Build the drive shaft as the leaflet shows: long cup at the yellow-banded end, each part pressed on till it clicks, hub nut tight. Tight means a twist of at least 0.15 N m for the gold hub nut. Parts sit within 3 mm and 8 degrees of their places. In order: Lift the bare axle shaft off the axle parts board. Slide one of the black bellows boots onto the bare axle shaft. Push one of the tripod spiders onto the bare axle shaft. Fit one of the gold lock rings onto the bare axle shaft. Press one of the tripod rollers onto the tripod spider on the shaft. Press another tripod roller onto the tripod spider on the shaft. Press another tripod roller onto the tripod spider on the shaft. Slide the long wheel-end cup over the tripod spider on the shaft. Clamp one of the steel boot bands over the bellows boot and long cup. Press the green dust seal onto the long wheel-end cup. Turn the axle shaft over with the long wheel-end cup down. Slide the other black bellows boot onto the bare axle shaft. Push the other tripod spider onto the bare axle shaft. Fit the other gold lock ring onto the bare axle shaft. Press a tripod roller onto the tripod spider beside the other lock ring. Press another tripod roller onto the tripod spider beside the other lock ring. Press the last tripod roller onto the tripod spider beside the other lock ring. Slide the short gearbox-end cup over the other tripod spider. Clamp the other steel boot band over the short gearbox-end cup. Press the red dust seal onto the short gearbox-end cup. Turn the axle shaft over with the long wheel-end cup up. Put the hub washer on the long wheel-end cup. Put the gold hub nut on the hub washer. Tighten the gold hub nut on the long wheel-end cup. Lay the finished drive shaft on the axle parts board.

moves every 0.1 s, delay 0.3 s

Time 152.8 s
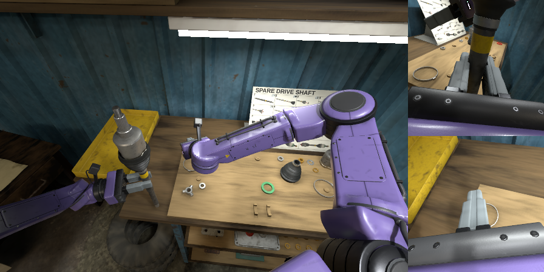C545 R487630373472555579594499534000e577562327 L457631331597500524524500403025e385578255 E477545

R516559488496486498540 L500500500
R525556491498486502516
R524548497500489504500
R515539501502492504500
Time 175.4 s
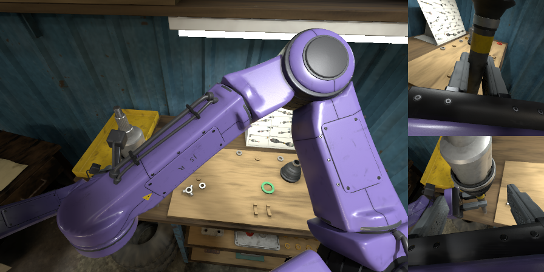C545 R457592317480560577597501524094e537531313 L458631331597500524524500403025e385578256 E477545

R494500523
R496500517
R497500511
R498501506
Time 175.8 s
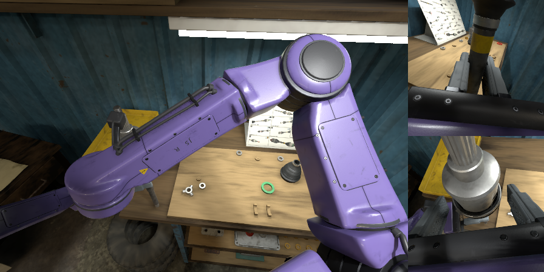C545 R454591329481560578597499524094e539533315 L458631331597500524524499403025e385578256 E477545

hold
hold
R500500500500500500460
R500500500500500500460
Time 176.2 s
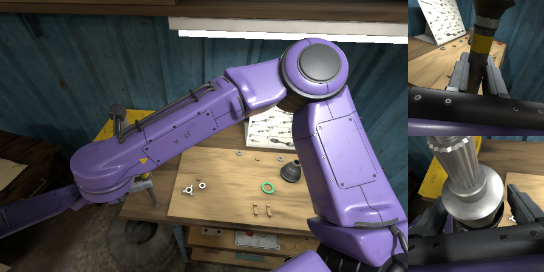C545 R453591333481560578597499524094e539535317 L458631331597500524524499403025e385578256 E477545

R500500500500500500460
R500500501500500500490
R500500501500500500490
R500500501500500500490
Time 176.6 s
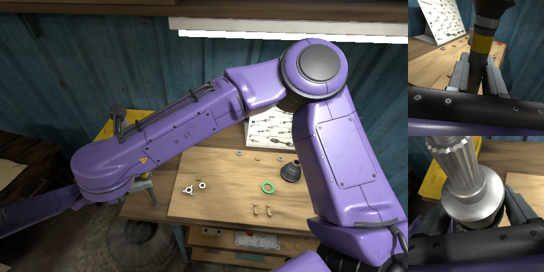C545 R453591333481560578597499524081e539535317 L458631331597500524524499403025e385578256 E477545

hold
R500500500
hold
hold
R500501500
R500503500499500500500
R500506500
R500507500
R500508501499500500500
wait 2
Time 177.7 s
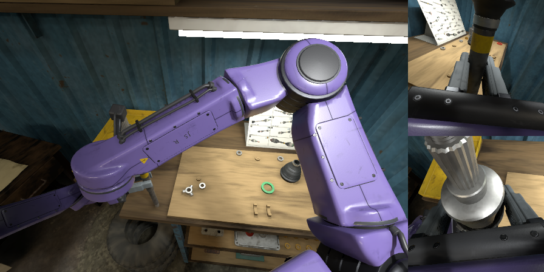C545 R453591333481560578597499524080e539535317 L457631331597500524524500403025e385578256 E477545

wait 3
R500509502
R500511502498500499500
R500512502
R500514502497500499500
